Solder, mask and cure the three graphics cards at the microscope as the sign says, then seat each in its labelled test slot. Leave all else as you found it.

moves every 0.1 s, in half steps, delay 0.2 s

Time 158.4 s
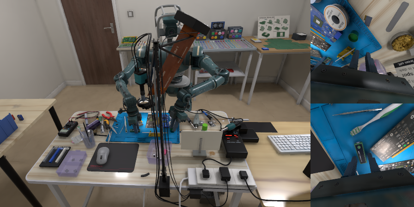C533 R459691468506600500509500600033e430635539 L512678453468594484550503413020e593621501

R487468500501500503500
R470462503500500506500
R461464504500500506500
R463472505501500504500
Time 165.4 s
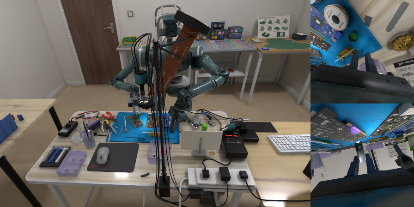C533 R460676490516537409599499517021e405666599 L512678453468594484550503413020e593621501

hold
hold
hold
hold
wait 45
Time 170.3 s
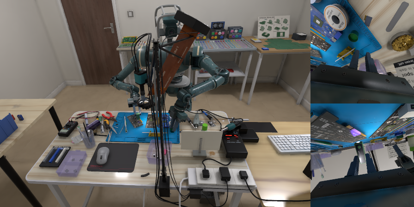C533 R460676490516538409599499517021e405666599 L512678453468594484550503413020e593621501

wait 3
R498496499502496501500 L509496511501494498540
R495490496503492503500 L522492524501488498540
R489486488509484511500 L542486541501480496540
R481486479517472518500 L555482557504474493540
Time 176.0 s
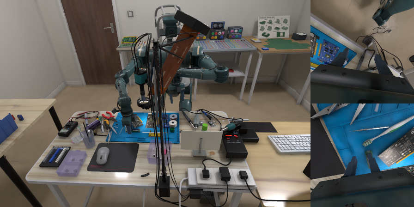C533 R449687463501600500509500600033e433630537 L528677525505598480595502532078e591617501

R493494510495504494493
R486490523490508491500
R478484541484512484500e407508561
R474480557479518479500e390508587
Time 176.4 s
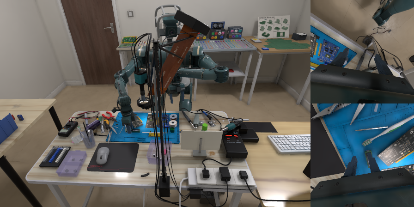C533 R448686465504600498511502599026e426631541 L528677525505598480595502532078e592617501

R466474567475522473500e390514608
R462470574472524470500
R459466577472524468500
R461466578472524468500
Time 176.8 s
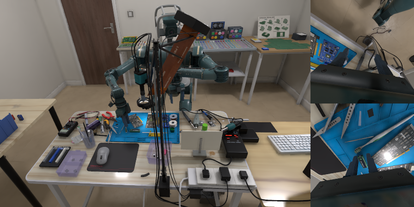C533 R442681478519596479527515595026e402633564 L528677525505598480595502532078e592617501

R461466578472524470500
R459466577472524470500
R457466576470524469500
R457466575472522470500
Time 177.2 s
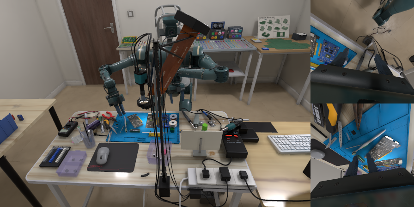C533 R433674495534582454549526583026e390631596 L528677525505598480595502532078e592617501

R460466571473520473500
R464468566474520475500
R471476552481516481500
R478486531487510488500
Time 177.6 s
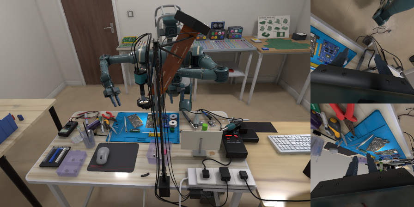C533 R424667511540562432568529567026e390617624 L528677525505598480595502532078e592617501

R488494513494506492500
hold
hold
R502500501
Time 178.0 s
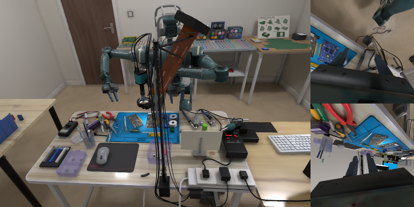C533 R420664517539553425576528559026e392611631 L528677525505598480595502532078e591617501

hold
B500499501
B500496502
B500492503
B501488504
B501485505
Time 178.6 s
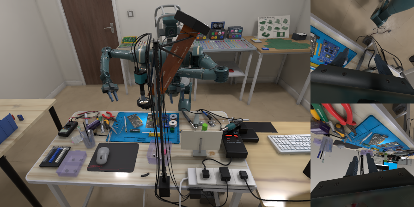C533 R419664517540553425575528559026e390611630 L527677526505598480595502532078e590617502

B501483507
B501480508
B501477509
B501474510
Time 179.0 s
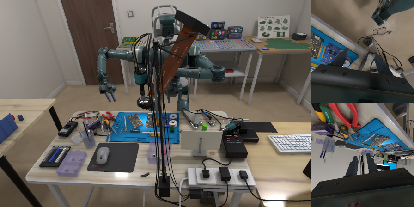C533 R414664517541553426574528561026e382611629 L522677527505598480594502534078e585617505

B502472511
B502470512
B502468513
B502466513
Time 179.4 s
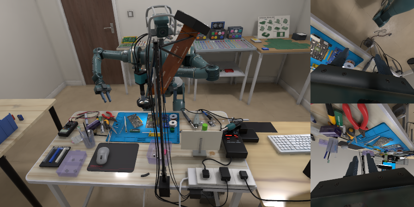C533 R405664516543553427572528563026e369611627 L513677529506598480593502537078e576617509

B502465514
B502464514
B502463515
B502462515
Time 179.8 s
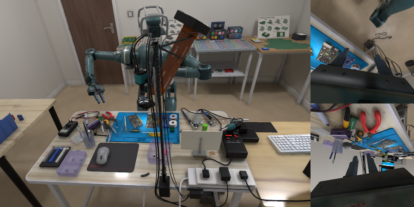C533 R394664514547553429570528566026e353611623 L501677532507598481591502541078e565617515

B502462515
B503462515
B503462515
B502463514
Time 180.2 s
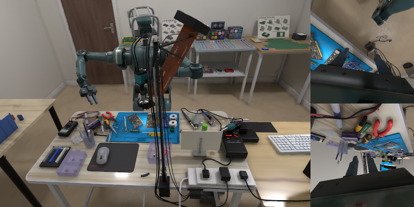C533 R382664511550553431567528569026e335611618 L488677534508598481589502545078e552617520

B502464514
B502465514
B502466514
B502468513
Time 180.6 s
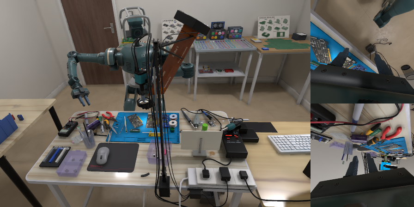C533 R370664508553553433563528572026e319611613 L475677536509598481587502549078e540617524

B502470512
B501472510
B501475510
B501477509
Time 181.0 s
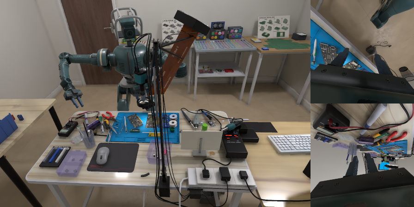C533 R360664505555553436560528575026e305612608 L464677537509598482585502552078e529617527

B501480508
B501483507
B501486505
B501489504
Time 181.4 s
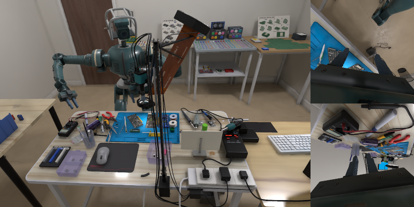C533 R353664502557553437558528576026e296612604 L456677537510598482584502555078e523617530

B500493503
B500496502
hold
hold
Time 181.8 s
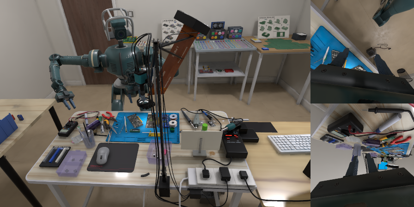C533 R350664501558553438558528577026e293612603 L452677537510598482583502556078e520617530

hold
L499502491
L496504480500502500500
L493508464502504501500
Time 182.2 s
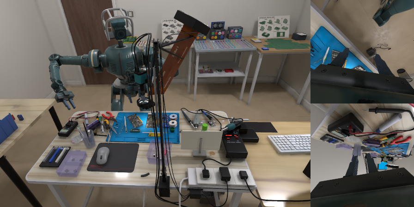C533 R350664501558553438558528577026e293611603 L452677537510598482583502555078e520617530

L490512451502506501500
L491514443502506501500
L490514438502506501500
L488512438501508503500
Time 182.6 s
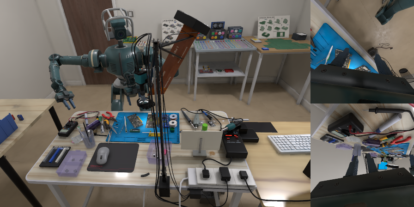C533 R350664501558553438558528577026e293611603 L451679528509598483585501553078e520618530

L488512438501508503500
L488512439501506503500
L490512446502504501500e483500493
L492508460502504501500
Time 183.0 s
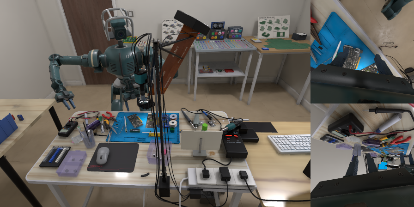C533 R350664501558553438558528577026e293611603 L448682514507598484588501548078e518620530

L496504473
L497502489
L499502497
hold
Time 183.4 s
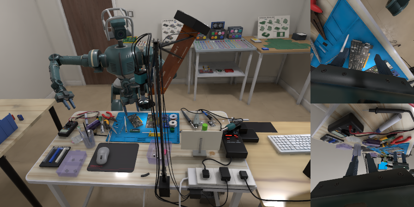C533 R350664501558553438558528577026e293611603 L447684506507599485589501546078e516620529

L500500500
L500500500
L501506496502502501500
L505514491503502503500
L507522485505500504500
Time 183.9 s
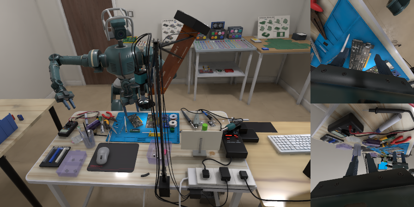C533 R350664501558553438558528577026e293611603 L446684506506599485589501546078e516620529

L507528485505500504500
L502526494504500501500
L496520505502500501500
L492512512
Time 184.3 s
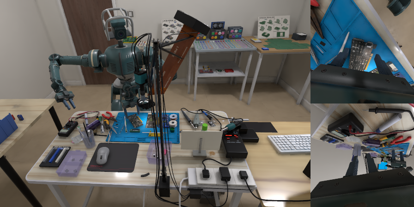C533 R350664501558553438558528577026e293611603 L448689503504599489589502546078e517624529

L490506518
L492502518
L494502513
L496500507
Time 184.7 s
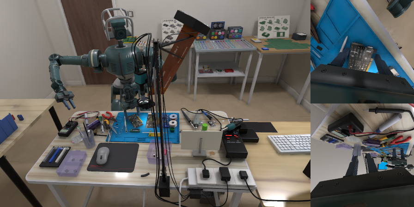C533 R350664501558553438558528577026e293611603 L446691506504599489589502546078e516625529

hold
L500500500
hold
L501500498500500500460
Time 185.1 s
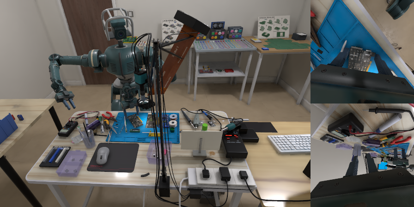C533 R350664501558553438558528577026e293611603 L445692507504599489589502546078e516625529

L500500500500500500460
L500500500500500500460
L500500500500500500490
L500500500500500500490
L500500500500500500490
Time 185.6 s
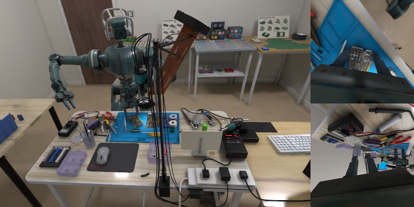C533 R350664501558553438558528577026e293611603 L445692507504599489589502546071e516625529

hold
L500496500
L499490502
L500482506
L503476511
L502478513e504484501
L501484511e504484499
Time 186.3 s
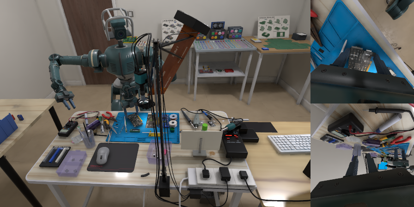C533 R350664501558553438558528577026e293611603 L445689508504599489589502546071e517624529

Re499506502 L502492507
hold
hold
hold
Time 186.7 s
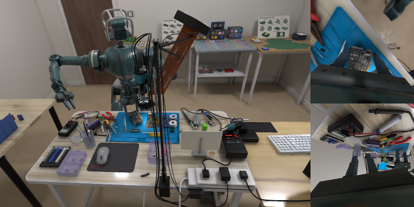C533 R350663501558553438558528577026e293612603 L446685510504599489589502545071e517621529

L481494500498502508500
L458486499493506517500
L429476498489508528500
R501500498501502498500 L404468499486512538500
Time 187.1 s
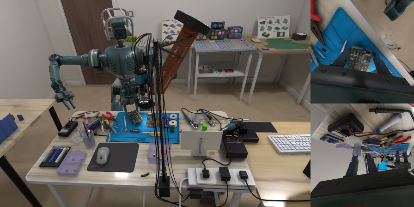C533 R350664501558553438557528577026e293612603 L443685510500599488589506544071e517621529

R508496494506508494500 L391464495484514543500
R518492491514516488500 L386462489484514545500
R525490487521524481500 L399464487485512541500
R531488483524528476500 L416468486488510536500
